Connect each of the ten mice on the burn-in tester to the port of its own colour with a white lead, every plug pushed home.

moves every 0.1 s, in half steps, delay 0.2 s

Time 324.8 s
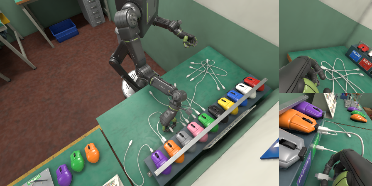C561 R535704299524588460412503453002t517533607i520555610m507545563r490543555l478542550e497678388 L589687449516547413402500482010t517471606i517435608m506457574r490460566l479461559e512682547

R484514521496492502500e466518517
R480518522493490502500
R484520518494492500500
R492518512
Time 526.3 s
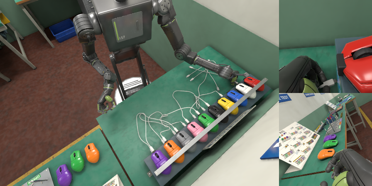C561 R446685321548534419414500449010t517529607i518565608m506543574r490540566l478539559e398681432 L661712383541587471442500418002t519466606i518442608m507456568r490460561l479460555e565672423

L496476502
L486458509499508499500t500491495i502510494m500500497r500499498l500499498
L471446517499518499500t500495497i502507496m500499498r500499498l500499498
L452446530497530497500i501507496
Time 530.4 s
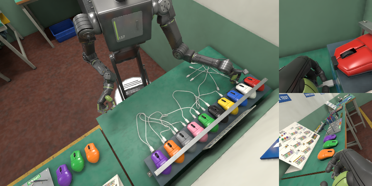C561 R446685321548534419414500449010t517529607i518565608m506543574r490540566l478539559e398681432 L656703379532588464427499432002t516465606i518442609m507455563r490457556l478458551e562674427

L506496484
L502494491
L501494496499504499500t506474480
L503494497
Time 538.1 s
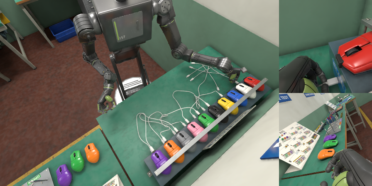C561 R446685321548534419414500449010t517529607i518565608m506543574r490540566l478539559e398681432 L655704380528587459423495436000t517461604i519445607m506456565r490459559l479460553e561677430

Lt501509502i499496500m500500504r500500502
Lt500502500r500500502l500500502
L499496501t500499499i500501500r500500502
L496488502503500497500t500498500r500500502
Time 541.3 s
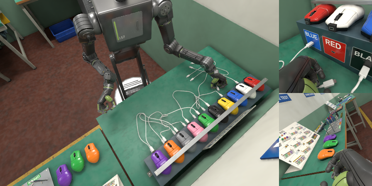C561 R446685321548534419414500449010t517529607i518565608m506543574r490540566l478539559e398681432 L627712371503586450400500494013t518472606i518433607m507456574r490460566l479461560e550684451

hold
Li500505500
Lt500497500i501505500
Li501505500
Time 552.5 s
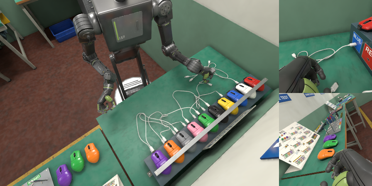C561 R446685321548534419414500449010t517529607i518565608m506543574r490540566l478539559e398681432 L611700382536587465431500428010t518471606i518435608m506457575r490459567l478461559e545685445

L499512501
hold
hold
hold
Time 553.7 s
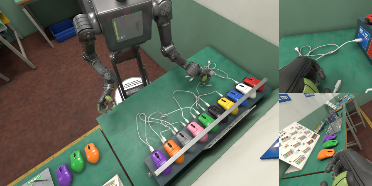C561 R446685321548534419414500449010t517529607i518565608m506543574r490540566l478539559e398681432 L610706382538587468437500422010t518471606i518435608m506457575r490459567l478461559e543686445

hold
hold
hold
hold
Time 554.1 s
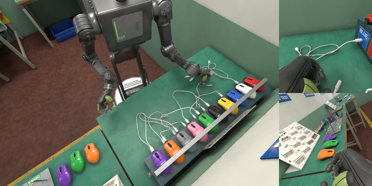C561 R446685321548534419414500449010t517529607i518565608m506543574r490540566l478539559e398681432 L610706382538587468437500422010t518471606i518435608m506457575r490459567l478461559e543686445

L500498500500498500500
L503502497500486500500
L505506491500472500500
L507508490500466500500
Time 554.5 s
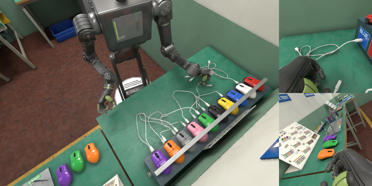C561 R446685321548534419414500449010t517529607i518565608m506543574r490540566l478539559e398681432 L610706382539587469437500422010t518471606i518435608m506457575r490459567l478461559e543686444

L507508490501466499500
L507508490501466499500
L507508490500468500500
L509508490499468499500
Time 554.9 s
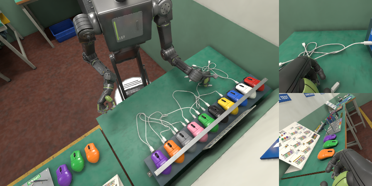C561 R446685321548534419414500449010t517529607i518565608m506543574r490540566l478539559e398681432 L612708381545587478457500410010t518471606i518435608m506457575r490459567l478461559e542684433

L508508491500466500500
L507510490500466500500
L507514490500470500500
L505518494500480500500
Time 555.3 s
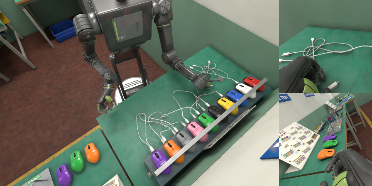C561 R446685321548534419414500449010t517529607i518565608m506543574r490540566l478539559e398681432 L614710379549587491481500402010t518471606i518435608m506457575r490460567l478461559e543680421

L501518499500490500500
L499516501
Lt499496501i500505500
Lt499496501
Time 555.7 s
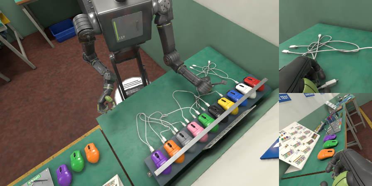C561 R446685321548534419414500449010t517529607i518565608m506543574r490540566l478539559e398681432 L615712377551586499498500400010t518470605i518435607m506457575r490460567l478461559e545676413

hold
Lt499497501i500504501
Li500504501
Lt498501501i500504501
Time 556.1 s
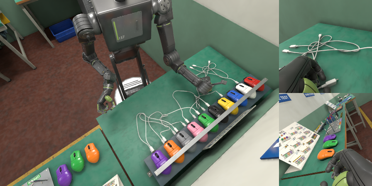C561 R445685321548534419414500449010t517529607i518565608m506543574r490540566l478539559e398681432 L615712377551586499498500400006t519468606i518439607m506457575r490460566l478461559e545676413

Lt498503501i500504501
Li500504501
Li500504501
Li500504501
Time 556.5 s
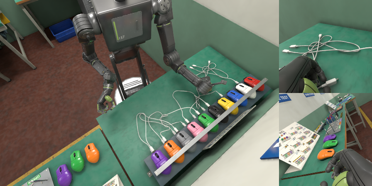C561 R445685321548534419414500449010t517529607i518565608m506543574r490540566l478539559e398681432 L615712377551586499498500400004t519468606i518442607m506457575r490460566l478461559e545676413

Li501504501
Li501504501
Lt499498500i500501500
Lt499492497i500505496m500500497r500500497l501500498
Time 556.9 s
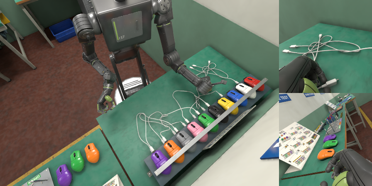C561 R445685321548534419414500449010t517529607i518565608m506543574r490540566l478539559e398681432 L615712378551586499498500400002t519469606i519446607m506457575r490460566l478461559e545676413

Lt500487495i502510493
Lt500486494i502511493m500500497r500500497l501500497
Lm500500497r500500497l501500498
Li503513493m500500497r500500497l500500498
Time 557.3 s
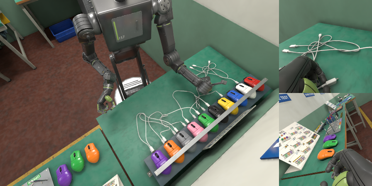C561 R445685321548534419414500449010t517529607i518565608m506543574r490540566l478539559e398681432 L615712377550586499498500400000t519466605i519447606m506457572r490460564l479461558e545676413

Lm500500497r500500497l500500498
Lm500500497r500500497l500500498
hold
L495514503t500487493m500500497r500499497l500499498
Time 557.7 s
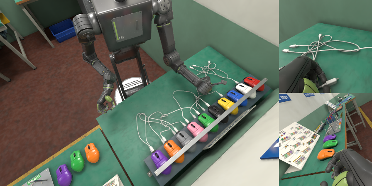C561 R445685321548534419414500449010t517529607i518565608m506543574r490540566l478539559e398681432 L615712377551586499498500400000t519465606i519447607m506457569r490460561l479461555e545676413

L486512504
L473510503m500500497r500499498l500499498e486510512
L460506502e481512515
L462496504m500499498r499499498l500499499
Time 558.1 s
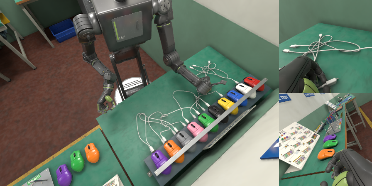C561 R446685321548534419414500449010t517529607i518565608m506543574r490540566l478539559e398681432 L614712377551586499498500400000t519465606i519447607m506456565r490459558l479460553e545676413

L470478503
L483464501t500489494i502511493m500499499l500499499e481502497
L493462502t500493496i502508495m500499499r500499499e481498488
L499472501t500495497i501506496e487498488
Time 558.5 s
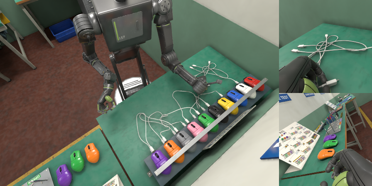C561 R446685321548534419414500449010t517529607i518565608m506543574r490540566l478539559e398681432 L607709377550587499497500400000t518465606i519447608m506456563r490458556l478459551e541678416

hold
Lr500499500
hold
hold
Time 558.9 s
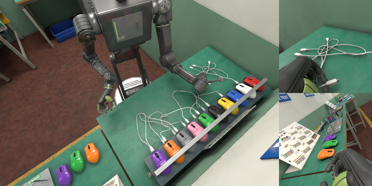C561 R446685321548534419414500449010t517529607i518565608m506543574r490540566l478539559e398682432 L606705377550587499497500400000t518465606i519447608m506455562r490457556l478458551e538678414

L499498501
hold
hold
L500498503
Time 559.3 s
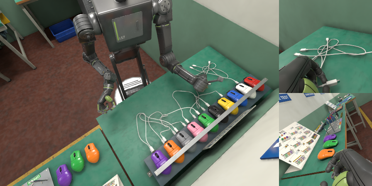C561 R446685321548534419414500449010t517529607i518565608m506543574r490540566l478539559e398682432 L606705378550587499497500400000t518465606i519447608m506455562r490457556l478458551e538678414

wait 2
L499498501
hold
B499501500
B491508500
B479518499
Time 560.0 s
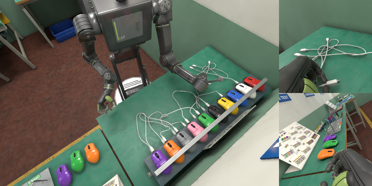C561 R446685321548534419414500449010t517529607i518565608m506543574r490540566l478539559e398682432 L606705378550587499497500400000t518465606i519447608m506455562r490457556l478458551e538678414

B469528499
B463533499
B463533499
B469527499
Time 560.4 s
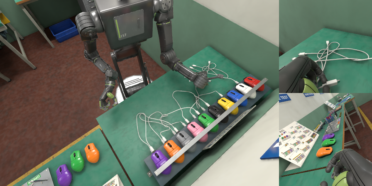C561 R449686330548534419414500449010t517529607i518565608m506543574r490540566l478539559e401681442 L609705386550587499497500400000t518465606i519447608m506455562r490457556l478458551e542678424

Lt501495497 B480518500
hold
hold
hold
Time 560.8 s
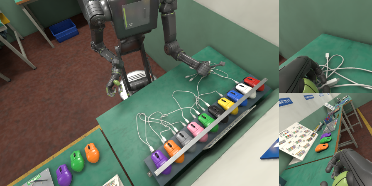C561 R456684350548534419414500449010t517529607i518565608m506543574r490540566l478539559e408682459 L617705406550587498497499400000t518465606i519447608m506455562r490457556l478458551e548678440

hold
hold
hold
hold
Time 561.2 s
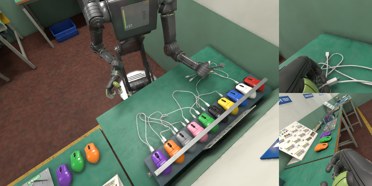C561 R455686346548534419414500449010t517529607i518565608m506543574r490540566l478539559e408682458 L616705402550587499497500400000t519465606i519447608m506455562r490457556l478458551e548678440

hold
hold
hold
L496486483500514500500
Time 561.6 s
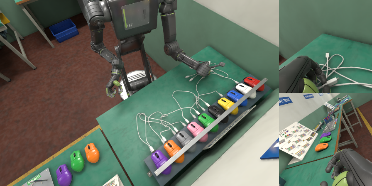C561 R456685348548534419414500449010t517529607i518565608m506543574r490540566l478539559e408682459 L616705404550587498497500400000t519465606i519447608m506455562r490457556l478458551e548678440

L494472462500532500500
L491462444499546499500
L490452430500558497500
L489448423500562497500
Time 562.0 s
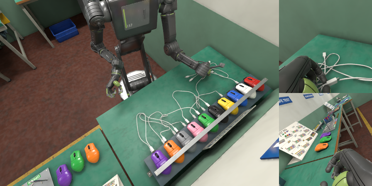C561 R456685348548534419414500449010t517529607i518565608m506543574r490540566l478539559e408682458 L616703401550587495490500401000t519465606i519447608m506455562r490457556l478458551e548678440

L491448420499564499500
L494450420499562499500t501494497i502507495e521496500
L497456419497558497500i502507496e527492497
L509476427497542500500t501493497i501508495
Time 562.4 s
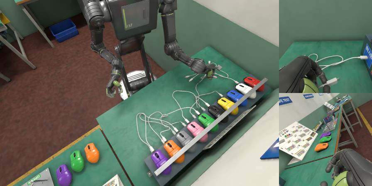C561 R455685348548534419414500449010t517529607i518565608m506543574r490540566l478539559e408682458 L613692382543586471444500417000t519465606i519447608m506455562r490457556l478458551e549678441

L518492438497526500500t501491496i500510494
L520506454499512499500t501490495i501511492
L517508469499504499500t501488494e522486487
L509504487t501489494i502510493
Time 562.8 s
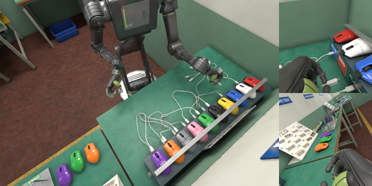C561 R456685348548534419414500449010t517529607i518565608m506543574r490540566l478539559e408681458 L615686365532585458420500440000t519465606i519448608m506455562r490457556l478458551e554675437

Lt501494497i501506496
Lt501495497
hold
hold
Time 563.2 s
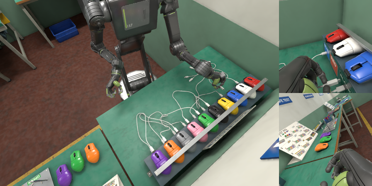C561 R456685348548534419414500449010t517529607i518565608m506543574r490540566l478539559e408681458 L617688361531585457419500441000t519465606i519448608m506455562r490457556l478458551e557673436

hold
hold
hold
L500498503495498514500
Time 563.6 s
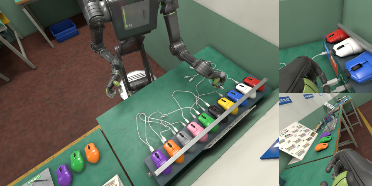C561 R456685348548534419414500449010t517529607i518565608m506543574r490540566l478539559e408681458 L617688361531585457419500441000t519465606i519448608m506455562r490457556l478458551e557673436

L502498504488498532500
L502498504481496545500
L502500507478496555500
L500500506472496558500
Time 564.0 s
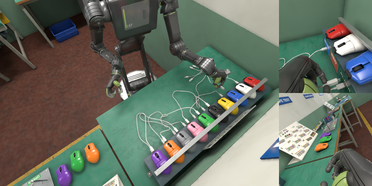C561 R455685348548534419414500449010t517529607i518565608m506543574r490540566l478539559e408681458 L617688361518586452421484441000t519465606i519448608m506455562r490457556l478458551e557673435

L500498506469498558500e516488491
L499498504465498557500e533494508
L500498503462498554500t501494497e542498525
L499500501462500554500t501493497i502507495e544502534
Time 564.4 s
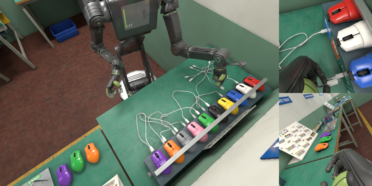C561 R456685348548534419414500449010t517529607i518565608m506543574r490540566l478539559e408682458 L616688361487576436436445447000t519465606i519448608m506455562r490457556l478458551e559670431

L499500501462500554500t501491496i502509494e545504537
L496500502462498554500t501490495i502510493e537504536
L496498502462498552500t501488493i500512491
L497498500467500543500t500485492i502514491
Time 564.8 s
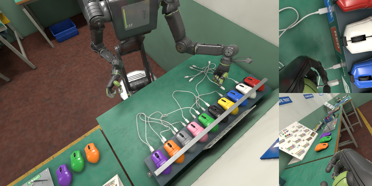C561 R456685348548534419414500449010t517529607i518565608m506543574r490540566l478539559e408682458 L615686360460539417471409471000t519465606i520448608m506455562r490457556l478458551e568670438

L496498499476500532500t501487493i503512492
L496498499488500516500t500491496i501508495
L497498500496500504500t500493497i501507496
hold
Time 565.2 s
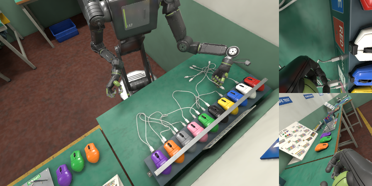C561 R456685348548534419414500449010t517529607i518565608m506543574r490540566l478539559e408682458 L614685360454508412499400492000t518465607i519448608m506455562r490457556l478458551e570670440

hold
L505494494511498502500
L511492488519496506500
L512494487513496504500t501492496i502508495
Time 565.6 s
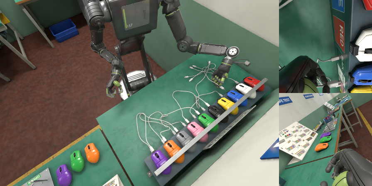C561 R456685348548534419414500449010t517529607i518565608m506543574r490540566l478539559e408682458 L614685360454508412500400491000t517465607i519448608m506455562r490457556l478458551e570670440

L508498488i502507496
L504498493
L503496494
L503496494
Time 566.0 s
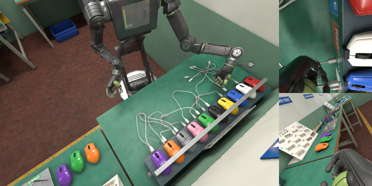C561 R456685348548534419414500449010t517529607i518565608m506543574r490540566l478539559e408682458 L617685357455513412503401484000t517465607i521448609m506455562r490457556l478458551e574665437

L503496494
L501496496i498508495
Lt502490495i498509494
Lt503489494i500511493
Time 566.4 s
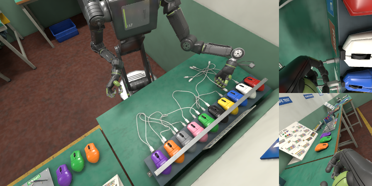C561 R456685348548534419414500449010t517529607i518565608m506543574r490540566l478539559e408682458 L617685356455513412503401484000t516465607i522448609m506455562r490457556l478458551e575664436

Lt503488493i502512492
Lt503486493i501514491
L500498500501502501500t504482490i504516488
L503496500507506504500t504480487i504519485
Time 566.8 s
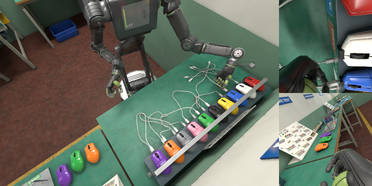C561 R456685348548534419414500449010t517529607i518565608m506543574r490540566l478539559e408682458 L618684355455513412503401484000t516465607i519448608m506455562r490457556l478458551e575664436

L504492498512510508500t504479486
L505494497512508508500i505519485
L505494494509502505500
L508496491506500503500
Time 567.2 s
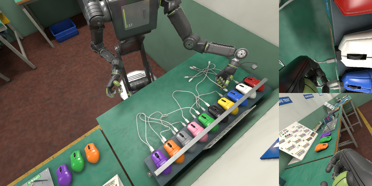C561 R455685348548534419414500449010t517529607i518565608m506543574r490540566l478539559e408682458 L618684355451516414505402479000t516465607i519448609m506455562r490457556l478458551e579660434

L508496488503500503500
L512494487501500501500
L512496487503498500500
L511494488
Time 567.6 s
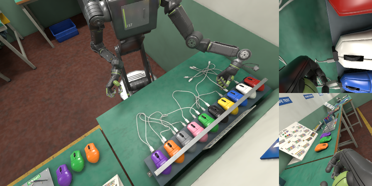C561 R455685348548534419414500449010t517529607i518565608m506543574r490540566l478539559e408682458 L618684355449518416509404474000t515464607i519448609m506455562r490457556l478458551e581656432

hold
L507496490
L502496491496500499500
L501496493
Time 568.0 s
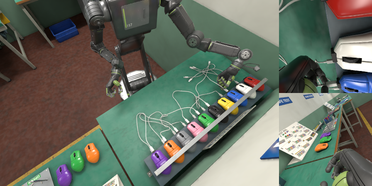C561 R455685348548534419414500449010t517529607i518565608m506543574r490540566l478539559e408682458 L619684355450519416509404472000t514464606i519447609m506455562r490457556l478458551e582654432

hold
hold
hold
L500496497
L499498501t505484491i504516489
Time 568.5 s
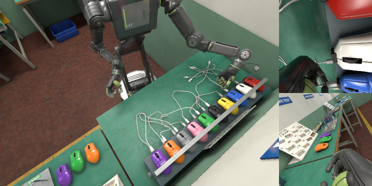C561 R456685348548534419414500449010t517529607i518565608m506543574r490540566l478539559e408682458 L619684355449518416509404474000t514464606i519447609m506455562r490457556l478458551e582655432

Lt501494497i501506496
L497498500t500501500i500499500
Lt500503500i500497500
Lt500506500i499494500
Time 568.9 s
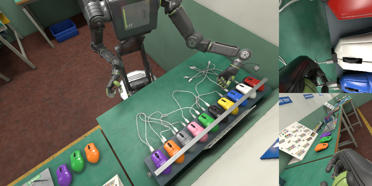C561 R456685348548534419414500449010t517529607i518565608m506543574r490540566l478539559e408682458 L619684355450518416508404474000t514464606i519447609m506455562r490457556l478458551e582656433

Lt501513501i498484499m500501505r500502504l500502504
Lt502508501i498488499m500502507r500501503l500501503
Lt502502500i499493499m500501508r500502507l501502506
L497498503500500497500t502498499m500500507r500500504
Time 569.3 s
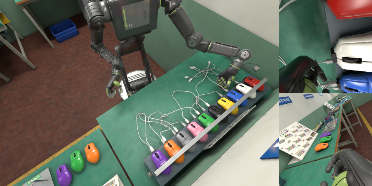C561 R456685348548534419414500449010t517529607i518565608m506543574r490540566l478539559e408682458 L619684355450518416508404474008t514470607i518440609m506455563r490457557l478459551e581656433

L497498503495500488500m500500505r500500504l500500503
L496498502489498474500r500500502l500500502
L495496503488498460500r500500502l500500502
L493496505493500448500m500500501l501501502
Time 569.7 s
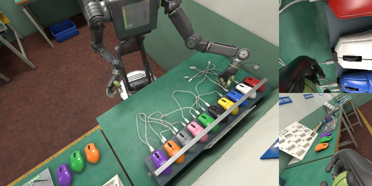C561 R456685348548534419414500449010t517529607i518565608m506543574r490540566l478539559e408682459 L619684355451519415502403477013t517473606i517433608m506456573r490459563l478460557e580658433

L495496503508500446500r500501501
L496496502523500448500r500501501
L497496500530498449500r500501501
L499496501533498451500
